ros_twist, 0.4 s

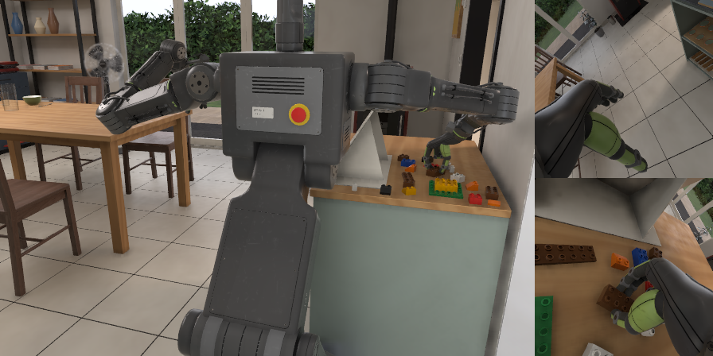R 552 -374 833, 0 0 -100, 58 82 0, 26, tips 15 26 124, 23 67 125, 6 67 125, -10 40 62, -21 40 56. L 388 444 1027, 0 0 -100, -100 0 0, 96, tips 15 12 123, 21 -106 124, 4 -106 125, -13 -107 122, -28 -104 102. Base. Camera -982 -286 1265, 90 31 -31, 32 -95 0

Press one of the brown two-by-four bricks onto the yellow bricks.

right_twist: {linear: {x: -0.008, y: -0.002, z: 0.029}, angular: {x: 0.00, y: 0.00, z: -0.04}}
right_gripper: {position: 0.011}
right_thumb: {thumb_x: 0.000, thumb_y: 0.000, thumb_z: 0.000}
right_index: {index_x: 0.000, index_y: 0.000, index_z: 0.000}
right_middle: {middle_x: 0.000, middle_y: 0.000, middle_z: 0.000}
right_ring: {ring_x: 0.000, ring_y: 0.001, ring_z: -0.008}
right_little: {little_x: -0.001, little_y: 0.002, little_z: -0.007}
left_twist: {linear: {x: 0.000, y: 0.000, z: 0.000}, angular: {x: 0.00, y: 0.00, z: 0.00}}
left_gripper: {position: 0.096}
left_thumb: {thumb_x: 0.000, thumb_y: 0.000, thumb_z: 0.000}
left_index: {index_x: 0.000, index_y: 0.000, index_z: 0.000}
left_middle: {middle_x: 0.000, middle_y: 0.000, middle_z: 0.000}
left_ring: {ring_x: 0.000, ring_y: 0.000, ring_z: 0.000}
left_little: {little_x: 0.000, little_y: 0.000, little_z: 0.000}
cmd_vel: {linear: {x: 0.000, y: 0.000}, angular: {z: 0.000}}
